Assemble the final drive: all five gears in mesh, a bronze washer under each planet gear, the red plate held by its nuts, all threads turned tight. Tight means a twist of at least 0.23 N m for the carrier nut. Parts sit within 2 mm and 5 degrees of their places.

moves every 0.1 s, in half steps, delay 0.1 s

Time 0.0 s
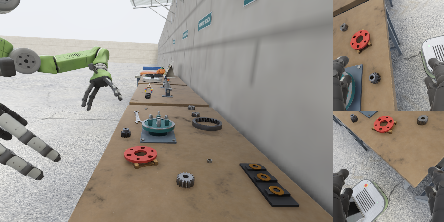C515 R439544335531576557576516437126t518426647i518574647m482574647r482426647e361526339 L436550459522571433406535506126t518574647i518426647m482426647r482574647e366512448

R498498500 L498498500
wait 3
R498500500
hold
hold
L498500500
hold
hold
R505498497493494494500t500506500i500494500m500494500r500506500 L509496504509500498500
R516496491480486487500t500512500i500489500m500489500r500511500 L528492511522502493500
R534496485464472478500t500511500i500489500m500489500r500511500 L553488518541504489500
R550494480449460470500t500509499i500490499m500490499r500511499 L576484525557504484500
R561494475437450469500t500506500i500489500m500489500r500511500 L596482530572506481500
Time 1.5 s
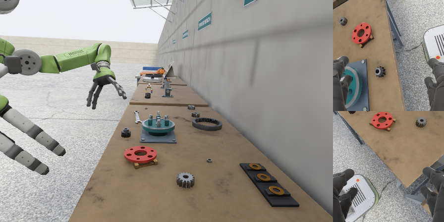C515 R444543333533582547586496448108t518438647i518562647m482562647r482438647e365525338 L444549462525582449409538516126t518574647i518426647m482426647r482574647e369514448

R568492472429442470500t500505500i500489500m500489500r500511500 L607480534580508481500
R570492471428436473500t500506500i500488500m500488500r500512500 L612476540580514481500
R568492470429432478500t500507500i500489498m500489498r500511498 L611474544575520484500
R564494469432430485500t500508500i500489493m500489493r500511493e522494501 L594474546560532489500e555482500
R560496471435428489500t500508500i500488487m500488487r500512487 L568474546544546494500
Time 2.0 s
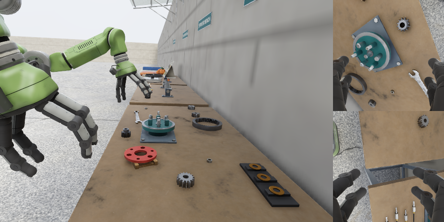C515 R464542323537592508589462525077t518449647i518543644m482543644r482458644e376521336 L475543475537593508421526556126t518574647i518426647m482426647r482574647e384513448

R556496470440424495500t500508498i500488486m500488486r500512486 L527480537533550499500
R550498468445420498500t500509494i500489491m500489491r500511491 L483486521526546502500
R544500467451418499500t500509491i500496496m500496496r500504496 L459490507518536502500
R541502464456416502500t500510488i500497499m500497499r500503499 L457492500514528501500
R537504465458416505500t500511489i500497499m500497499r500503499 L470496497508516502500
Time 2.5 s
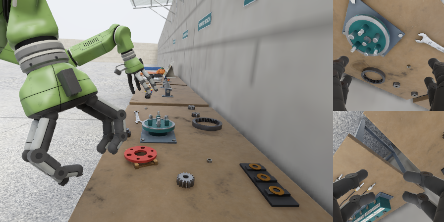C515 R477542316540592492549486586051t518463639i518529631m482529631r482471631e385518335 L475540480540591513446512583126t518574647i518426647m482426647r482574647e380512448

R534504467457414507500t500509493
R529506470459414507500t500504500i500495498m500495498r500505498
R525506473459414507500t500505502i500484494m500484494r500516494
R518508475459414509500t500498499i500500501m500500501r500500501 L498498502500500500500
R510506476459414509500t500502498i500502502m500502502r500497502
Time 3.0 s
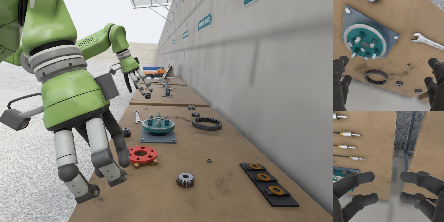C515 R486544307540591490473523594029t518474633i518519628m482519628r482481628e391514332 L473540480540591514450509586126t518574647i518426647m482426647r482574647e379512448

R505506477461416510500t500500498i500508503m500508503r500492503
R502508480463422508500
R502508484468430507500i500502500m500502500
R501506486472442508500
R500504490478456505500
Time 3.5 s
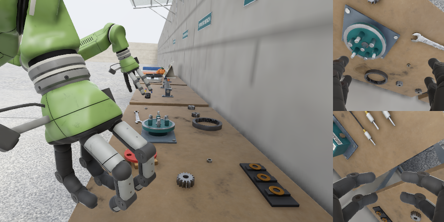C515 R488546302541591488420541543036t518474630i518526631m482526631r482474631e392512331 L472540480540591514450509586126t518574647i518426647m482426647r482574647e379512448

R499502494485468503500
R499500496489480502500
hold
hold
hold
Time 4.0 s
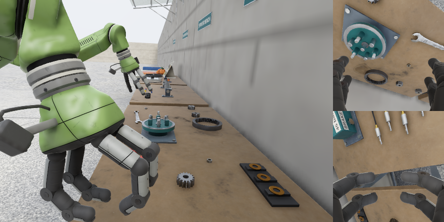C515 R488546300541590487412543521036t518474630i518526631m482526631r482474631e392512331 L472540480540591514450509586126t518574647i518426647m482426647r482574647e379512448

hold
hold
R496498501 L496498499
hold
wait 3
B505501503
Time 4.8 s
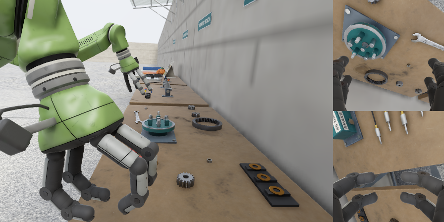C515 R488546301541590487412543521036t518474630i518526631m482526631r482474631e392512331 L472540480540591514450509586126t518574647i518426647m482426647r482574647e379512448

B513504508
B522507514
B530509519
B538511524
B544513527
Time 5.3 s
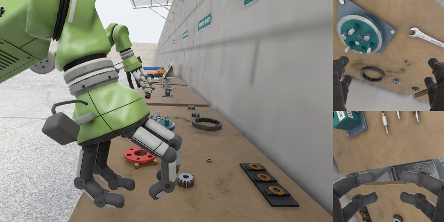C515 R501546310542590489411543517036t518474630i518526631m482526631r482474631e408512338 L477539489540590516446509584126t518574647i518426647m482426647r482574647e388512454

B549515530
B552516532
B554517534
B554517534
B553516534
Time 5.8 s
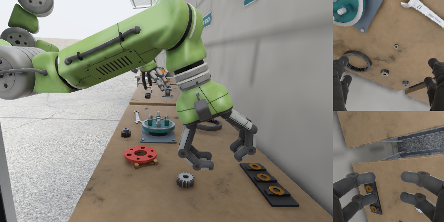C515 R537547340542591494410542506036t518474630i518526631m482526631r482474631e440512356 L492540514537591520437509577126t518574647i518426647m482426647r482574647e407512469

B551515532
B547514530
B542513526
B535511522
B528508518
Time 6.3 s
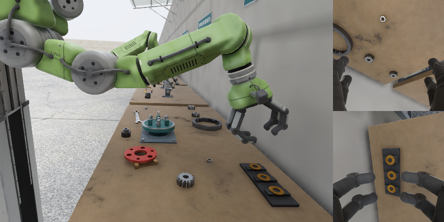C515 R566547371542591498409542496036t518474630i518526631m482526631r482474631e466512375 L502540539535591524429509570126t518574647i518426647m482426647r482574647e422512484

B520505513
B511503507
hold
hold
hold
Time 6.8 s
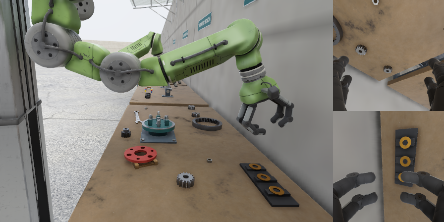C515 R573546380542591500410542494036t518474630i518526631m482526631r482474631e472512380 L504540547534591525426509567126t518574647i518426647m482426647r482574647e425512488

hold
hold
hold
hold
hold
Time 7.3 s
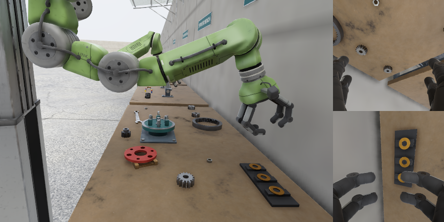C515 R573547380542591500410542494036t518474630i518526631m482526631r482474631e473512380 L505540547534591525426509567126t518574647i518426647m482426647r482574647e425512488

hold
hold
R498518498500500510500
R502540498499500520500
R507564497501500533500
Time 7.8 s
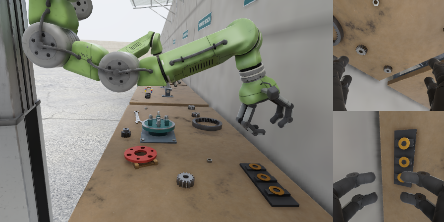C515 R573549380538592500408538494036t518474630i518526631m482526631r482474631e476511380 L504539546534590525426509567126t518574647i518426647m482426647r482574647e425512488

R507580495501500541500
R505578495499500539500
R503566495499500533500
R499548496501502525500
R498530498500502518500
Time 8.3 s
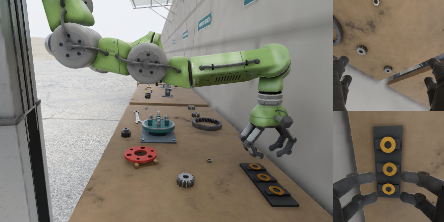C515 R574569379504600500400504494036t518474630i518526631m482526631r482474631e494505379 L505540546534591525427509567126t518574647i518426647m482426647r482574647e425512488

R496514499
hold
hold
hold
hold
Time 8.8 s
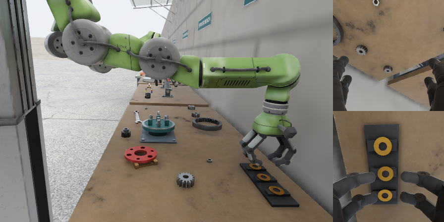C515 R574571379500600500400500494036t518474630i518526631m482526631r482474631e496503380 L504540546534591525426509567126t518574647i518426647m482426647r482574647e425512488

R504522501
R507542504
R507548504500500502500
R505542503t500504500i500497500m500497500r500503500
R502536502t500506500i500495500m500495500r500505500
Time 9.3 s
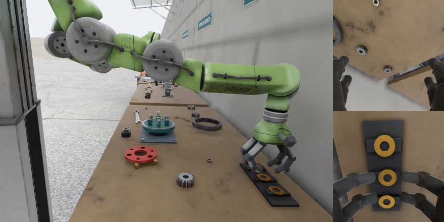C515 R576580379499600500400499494036t518474630i518526631m482526631r482474631e500504380 L504540546534591525426509567126t518574647i518426647m482426647r482574647e425512488

R498528502r500505500
R496514499t500503500i500495500m500495500r500505500
Ri500495500m500495500r500505500
Rt500502500i500495500m500495500r500505500
Rt500503500i500495500m500495500r500505500
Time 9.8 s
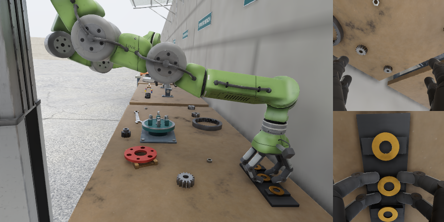C515 R576585379499600500400499494023t518480631i518519631m482519631r482481631e500506380 L504540546534591525426509567126t518574647i518426647m482426647r482574647e425512488

Rt500503500i500495500m500495500r500505500
Rt500504500i500495500m500495500r500505500
Rt500504500i500501500m500499500r500500499
Rt500504500i500501500m500501500r500499500
Rt500500499i500496498m500497498r500504498
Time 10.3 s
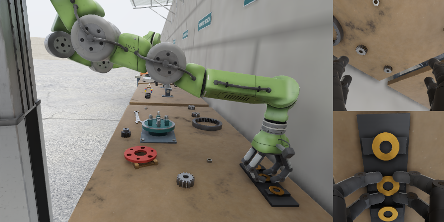C515 R576585380500600500400500494014t518485631i518516631m482515631r482485630e500506380 L504540546534591525426509567126t518574647i518426647m482426647r482574647e425512488

Rt500501498i500492496m500493496r500507497
Rt500500499i500494498m500494498r500505498
Rm500496499
R498498500t500501499
R498484502t500502499i500495498m500495498r500505498
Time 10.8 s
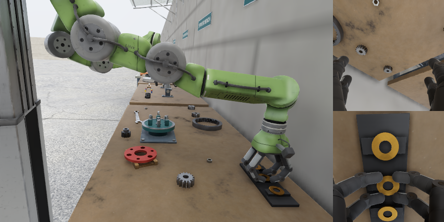C515 R576585380499600500400499494013t518484630i518513630m482513630r482486630e500506380 L504540546534591525426509567126t518574647i518426647m482426647r482574647e425512488

R497468503500500498500r500506498
R492460508501500494500
R481462518502502492500
R466466542505506485500
R450468567509510477500
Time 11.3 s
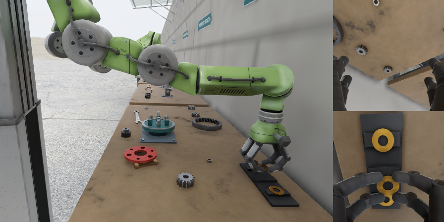C515 R573576384507600502400507496013t518484630i518513630m482513631r482486631e491509381 L504540546534591525426509567126t518574647i518426647m482426647r482574647e425512488

R434470583511514472500
R425466594513516468500
R420468599515516471500
R421470597515514477500
R421474595516512485500
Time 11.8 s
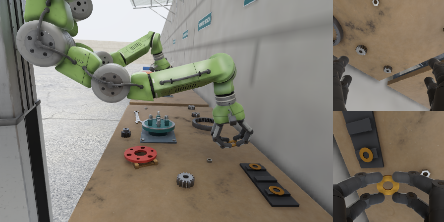C515 R555568408532594510406531511013t518484630i518513630m482513631r482486631e460522385 L504540547534591525426509567126t518574647i518426647m482426647r482574647e425512488

R419476594516512493500
R416478592516512500500e449502499
R414480591517512506500e458496497 Le500500500
R412482589514510511500
R408484588511510515500
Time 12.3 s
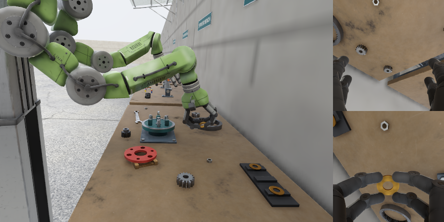C515 R533562433534592518408529526013t518484630i518513630m482513631r482486631e446523385 L504540546534591525426509567126t518574647i518426647m482426647r482574647e425512488

R407482586506512518500
R407484586501512521500
R403486583497512524500
R402486580492514525500
R403490574488514526500
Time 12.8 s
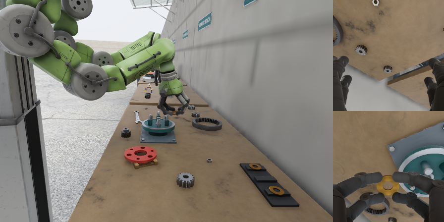C515 R508558455519597514408513537013t518484630i518513630m482513631r482486631e447520390 L504540546534591525426509567126t518574647i518426647m482426647r482574647e426512488

R409490568486512526500
R421490558486510524500
R436492547487508520500
R453494535491506514500r500507496
R467496521494504509500
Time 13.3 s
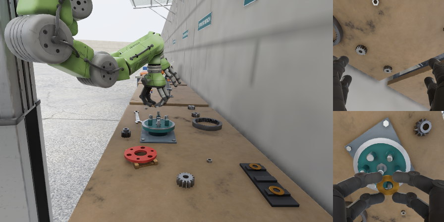C515 R489556469502600501410502544013t518484630i518513630m482513631r482486631e451513403 L504540547534591525426509567126t518574647i518426647m482426647r482574647e425512488

R481498510499504506500
hold
hold
hold
hold
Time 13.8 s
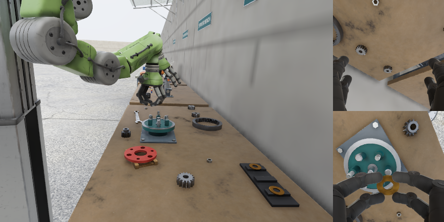C515 R486556470500600500411500545013t518484630i518513630m482513631r482486630e451513404 L504540547534591525426509567126t518574647i518426647m482426647r482574647e425512488

hold
R501500496
hold
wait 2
R498514498 Le503508503
R498532500
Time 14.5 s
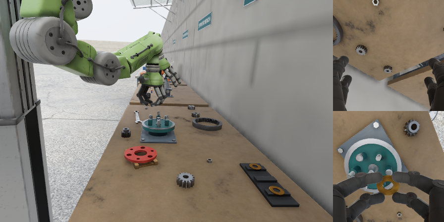C515 R487557470500600500411500545013t518484630i518513630m482513631r482486630e451514404 L504540547534591525426509567126t518574647i518426647m482426647r482574647e426512488

R498540500
R500538500
R498538498
R498532498
R498524498
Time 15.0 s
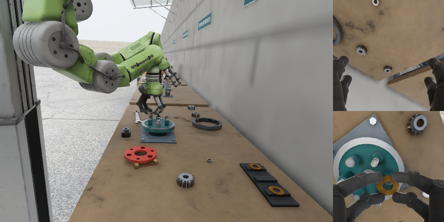C515 R487567470500600500411500545013t518484630i518513630m482513631r482486630e451520404 L504540547534591525427509567126t518574647i518426647m482426647r482574647e426513488

R498522498
R498526498
R500534498t500501500i500496500
R502534500t500502499i500495498r500506497
R500520500
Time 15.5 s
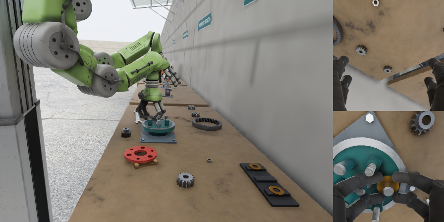C515 R486575470499600500411499546013t519485630i518514630m482513630r482486630e450522403 L504540547534591525426509567126t518574647i518426647m482426647r482574647e426513488

R500508498
R500502498
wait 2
Ri500496498m500496498r500504498
Rt500501500i500498500m500499500r500501500
Rt500499500i500501500m500501500r500499500
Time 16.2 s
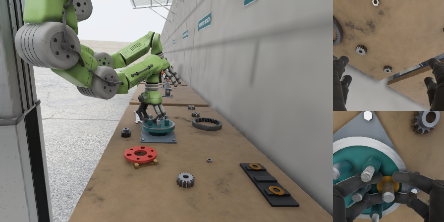C515 R486576470500600500411500545013t519484630i518514630m482513631r482486630e450523403 L504540547534591525426509567126t518574647i518426647m482426647r482574647e426513488

Rt500498500
Rt500497500i500502500m500503500r500497500
Rt500497500i500503500m500503500r500497500
Rt500496500i500506500m500507500r500494500
R498498500i500506500r500494500
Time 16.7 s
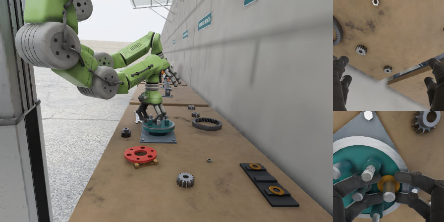C515 R487576470500600500411500545020t519481630i518517630m482516630r482482630e450523403 L504540547534591525427509567126t518574647i518426647m482426647r482574647e426513488

Ri500507500m500507500r500494500
Rt500500501
R498496498i500503501m500504501
R498480498i500499500m500500501
R500460498m500499500
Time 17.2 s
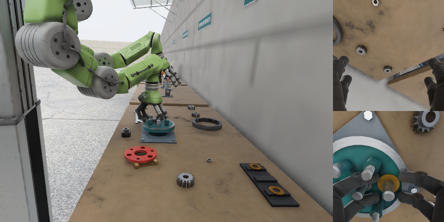C515 R487574471500600500411500545028t519479631i518523630m482523631r482477630e450523403 L504540547534591525426509567126t518574647i518426647m482426647r482574647e426513488

R501438496500498500500i500498500r500502500
R506428491500498498500t500496500i500502500m500503500r500498500
R522438476506496493500t500495500i500504500m500504500r500497500
R540456458511492486500
R563476438515488479500
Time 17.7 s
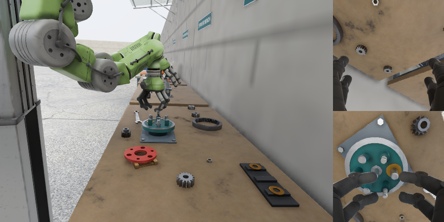C515 R492559466505600505409502542034t519475631i518525630m482525631r482475631e450518400 L504540547534591525427509567126t518574647i518426647m482426647r482574647e426513488

R581490424518486473500
R588498417517486471500
R588502417512486472500
R588504419508486473500
R588506419503486476500
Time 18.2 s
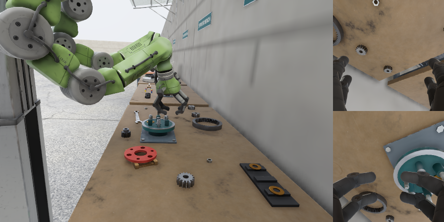C515 R515558446526594520407519531035t519474631i518526630m482526631r482474631e444524385 L504540546534591525427509567126t518574647i518426647m482426647r482574647e426513488

R589508422496486481500e503504488
R589512422489488483500e516498500
R589514422486488489500e531496507
R589516422485488495500e545494510
R591520422484488500500
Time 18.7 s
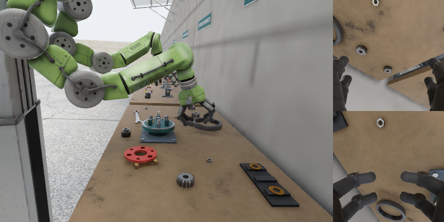C515 R539561426535592517407532518035t519474631i518526630m482526631r482474631e449524385 L504540546534591525427509567126t518574647i518426647m482426647r482574647e426512488

R591524424482488508500
R591526424482488516500
R591528426483486521500
R586528429484486525500
R578526436486488527500
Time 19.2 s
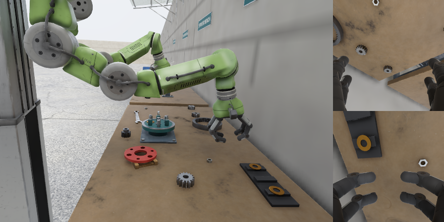C515 R563569406518598507402518502035t519474631i518526630m482526631r482474631e476517387 L504540546534591525427509567126t518574647i518426647m482426647r482574647e426512488

R566522445488490524500
R553518457491492521500
R536510467493494515500
R523504479494496509500
R509502488497498503500
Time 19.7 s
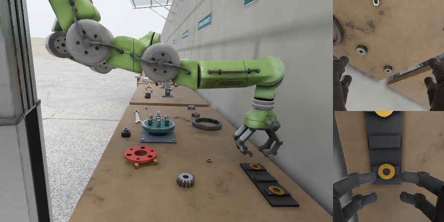C515 R575573395500600500400500494035t519474631i518526630m482526631r482474631e498505386 L504540546534591525427509567126t518574647i518426647m482426647r482574647e425512488

hold
hold
hold
hold
hold
R500498502
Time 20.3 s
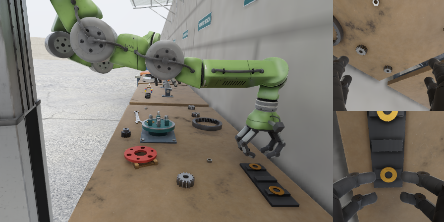C515 R576574394500600500400500494035t519474631i518526630m482526631r482474631e499504386 L504540546534591525426509567126t518574647i518426647m482426647r482574647e425512488

R498498502
R498498502
hold
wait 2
R496518499
R496534499
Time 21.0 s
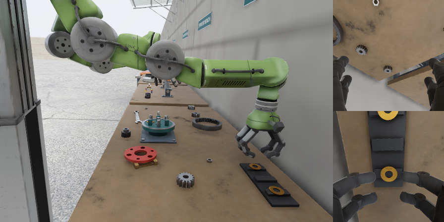C515 R576574394500600500400500494035t519474631i518526630m482526631r482474631e499504386 L504540546534591525426509567126t518574647i518426647m482426647r482574647e425512488

R496540501
R498534502t500505500i500498500m500497500r500503500
R496532499t500508500i500495500m500495500r500505500
R498524500t500506500m500495500r500505500
R498512500500500500500i500495500m500495500r500505500
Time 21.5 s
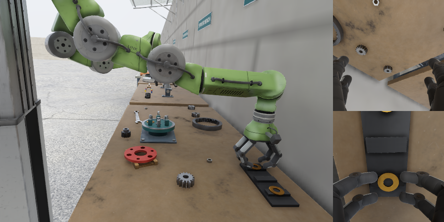C515 R575584395500600500400500494027t519480631i518523630m482523631r482477631e500507387 L504540546534591525426509567126t518574647i518426647m482426647r482574647e425512488

Ri500495500m500495500r500505500
Rt500501500i500495500m500495500r500505500
Rt500502500i500495500m500495500r500505500
Rt500503500i500495500m500495500r500505500
Rt500504500i500495500m500495500r500505500
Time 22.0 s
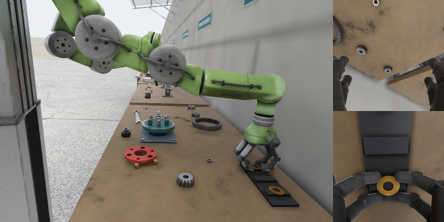C515 R576585395500600500400500494017t519483631i518516630m482515631r482484631e500507387 L504540546534591525426509567126t518574647i518426647m482426647r482574647e425512488

Rt500504500i500501500m500495500r500501500
Rt500500499i500498499m500498499r500502499
Rt500501498i500495497m500495497r500506497
Ri500494497
Ri500495498r500505498
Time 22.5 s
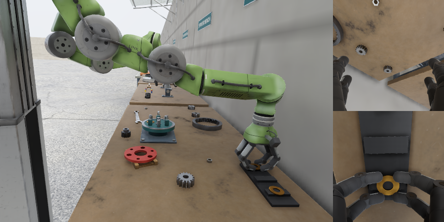C515 R575585395500600500400500494014t519484630i518514630m482512630r482486630e500507387 L504540546534591525426509567126t518574647i518426647m482426647r482574647e425512488

Rm500497498r500504498
R498498498
R498486500
R496470501500500498500
R490462506501498496500
R483464513501496494500
